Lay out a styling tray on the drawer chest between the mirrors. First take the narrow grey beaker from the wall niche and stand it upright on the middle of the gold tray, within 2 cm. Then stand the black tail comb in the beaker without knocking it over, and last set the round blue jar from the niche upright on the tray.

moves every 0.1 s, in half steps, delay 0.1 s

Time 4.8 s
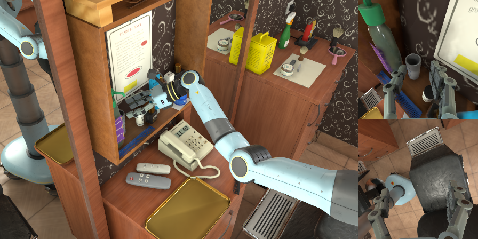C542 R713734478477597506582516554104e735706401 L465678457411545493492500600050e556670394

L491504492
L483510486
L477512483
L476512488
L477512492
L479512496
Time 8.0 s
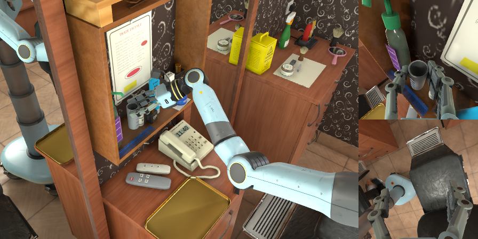C542 R713734478477597506582516554104e735706401 L471674451412545487486500599038e555675391

L604538442500474500500
L597556441497478500500
L587572442497484500500
L580580441
L571586441500494500500
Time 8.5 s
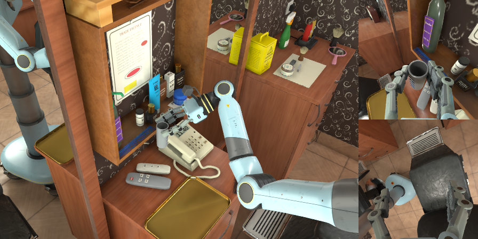C542 R713734478477597506582517554104e735706401 L495684438415545471468500595038e563690384

L566592441
L559596443
L554600444499500499500
L549606447499502499500
L542610451499506499500
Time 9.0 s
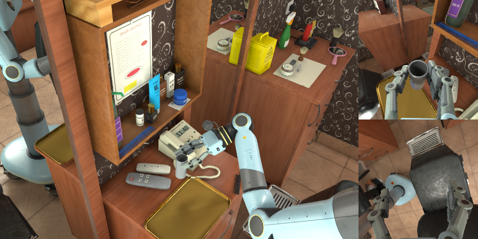C542 R713734478477597506582517554104e735706401 L511707424416545470466499594038e572705366

L531614460500512500500
L522614469500516500500
L514604477500516497500
L511588486500516497500
L507566490501514499500
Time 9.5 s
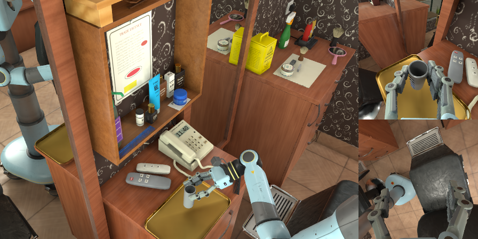C542 R713734478477597506582516554104e735706401 L518732416413544477474500597038e581714349

L504546493501510499500
L503524497
hold
hold
hold
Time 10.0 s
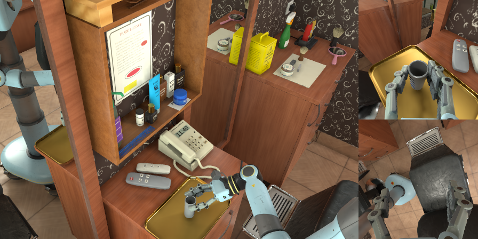C542 R713734478477597506582516554104e735706401 L519745414412546484482500598038e584715344

hold
L499500499
L500504500
L500510500
L501512499
L501510499500502500500
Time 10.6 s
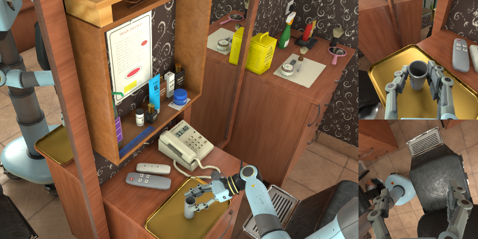C542 R713734478477597506582516554104e735706401 L519747414412546484482500598038e584715344

L501510499
L500510500
L500500500
hold
hold
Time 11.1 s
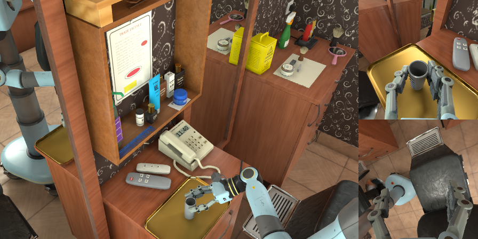C542 R713734478477597506582516554104e735706401 L519748414412545485483500599038e584715344

hold
hold
hold
L499500499500500500519
hold
hold
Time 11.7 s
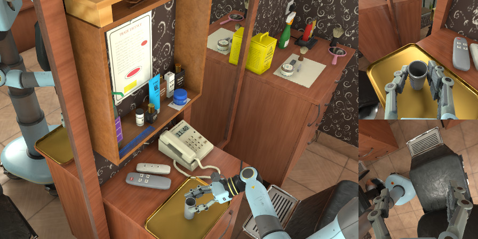C542 R713734478477597506582516554104e735706401 L519748414412545485483500599044e584715344

L501498499
hold
hold
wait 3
L501500501
hold
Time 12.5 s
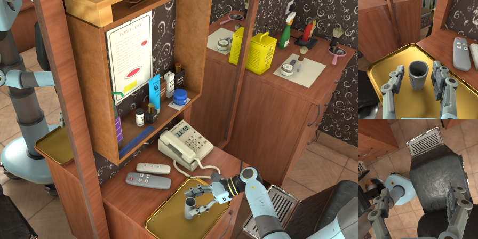C542 R713734478477597506582516554104e735706401 L519748414412545485483500599057e584715344

hold
hold
L514488503
L533476507500498500469
L554464511503496500500
L564460515511492500500
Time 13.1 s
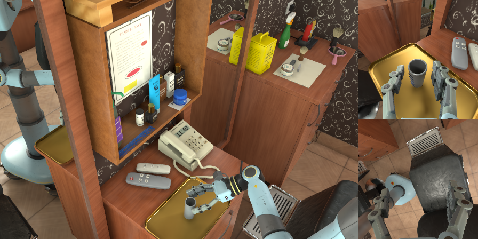C542 R713734478477597506582516554104e735706401 L522746415412546485483500598055e586716345

L554472522530484498500
L540488528548472497500
L530502538569456495500
L532506545583444495500
L535508553593432493500
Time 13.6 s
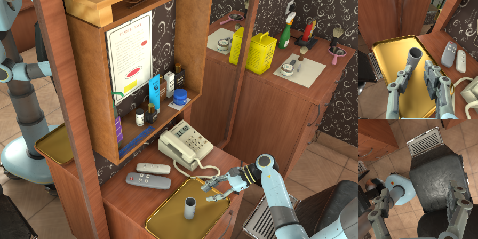C542 R713734478477597506582516554104e735706401 L535740421417553484464470589026e595717351

L537508556595426492500
L537508559593420490500
L540510559590416490500
L540514559586412489500
L543520559582408488500
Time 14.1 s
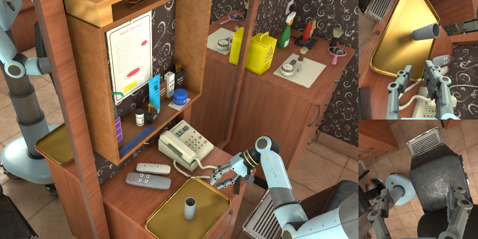C542 R713734478477597506582516554104e735706401 L544743435431571485428431507026e596713365

L543522559576404485500
L546524556571398485500
L544522555563394484500
L547522555558392484500
L545516557554390482500
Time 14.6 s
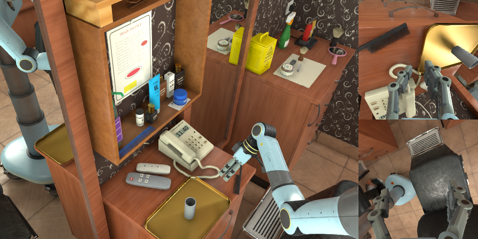C542 R713734478477597506582516554104e735706400 L555749449453587486458465417026e596707379

L546514559549388481500
L545512560544386481500
L545514557538384481500
L544520555531386480500
L542524549525390480500
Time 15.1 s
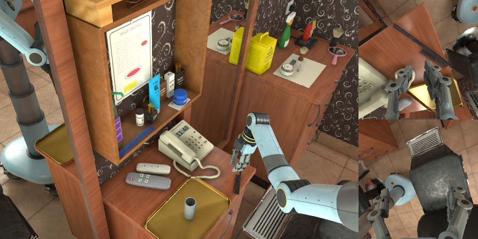C542 R713734478477597506582516554104e735706400 L566753464480598492548502412026e594699391

L536526538520404483500
L529524528514420486500
L519518518510442490500
L510512513507462493500
L504506504504482496500
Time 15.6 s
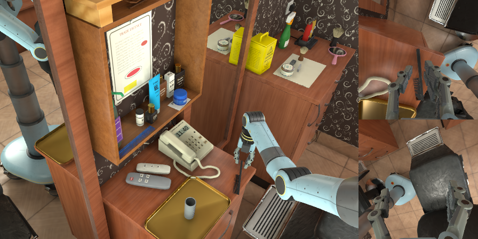C542 R713734478477597506582516554104e735706401 L575759474498600498596501471026e593694397

L503502500501494499500
hold
hold
hold
L499502499
L497504500
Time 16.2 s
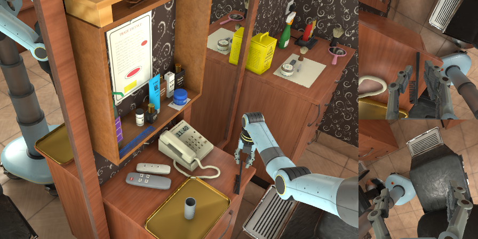C542 R713734478477597506582516554104e735706401 L576759474500600500598500479026e593694397

L497506500
L499506501501500501500
L499508501
L499508501
L499506499
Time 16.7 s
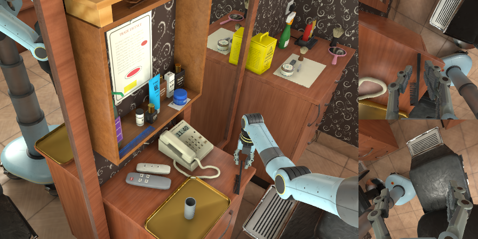C542 R713734478477597506582516554104e735706401 L575761475499600500598501479026e593694397

L499508499
L500510500
L500510500
L501510499
L501510499
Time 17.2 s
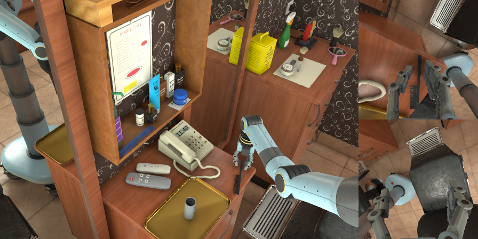C542 R713734478477597506582516554104e735706401 L575763475499600500598501479026e593693398

L500510500
L500500500
hold
hold
hold
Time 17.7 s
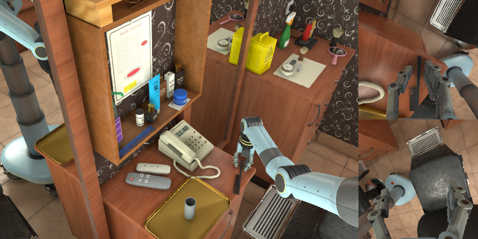C542 R713734478477597506582516554104e735706400 L575765475499600500598501479026e593693398

hold
hold
L500502500
L500504500500500500481
hold
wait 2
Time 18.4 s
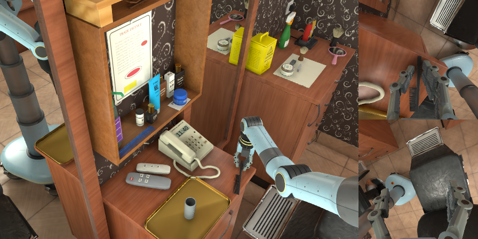C542 R713734478477597506582516554104e735706401 L575765475499600501598501479011e593693398

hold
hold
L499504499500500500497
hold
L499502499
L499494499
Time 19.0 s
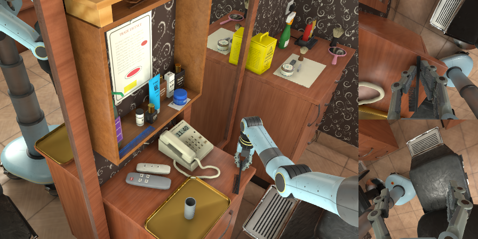C542 R713734478477597506582516554104e735706401 L575765475499600501598501479008e593693398

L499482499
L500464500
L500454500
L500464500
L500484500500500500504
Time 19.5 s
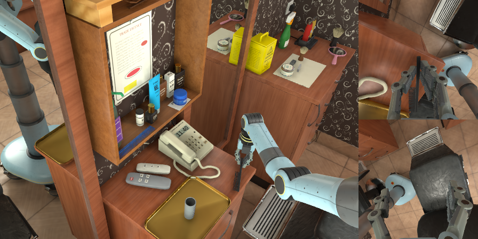C542 R713734478477597506582516554104e735706401 L575759475499600501598501479009e593694397

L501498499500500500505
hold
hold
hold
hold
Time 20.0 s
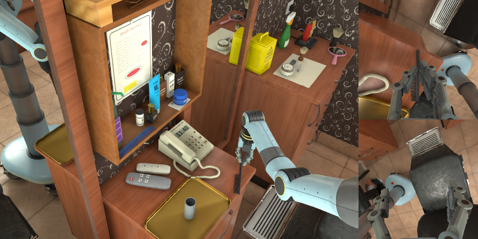C542 R713734478477597506582516554104e735706401 L575757475499600501598501479004e593694396

L500500500500500500522
L500504500500498500500
L500508500
L499510501500498500500
L499510501500496500500
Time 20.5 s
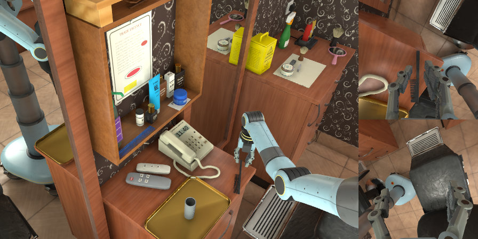C542 R713734478477597506582516554104e735706401 L575758475499600501598501480026e593694396

L499510501
L499510501
L500510500
L500510500
L501510499
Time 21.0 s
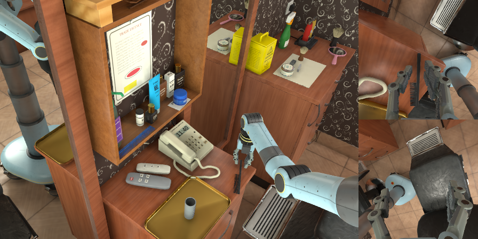C542 R713734478477597506582516554104e735706401 L575761475499600500598501481026e592693398

L500510500
L500510500
L499510499
L499510499
L500510500500502500500
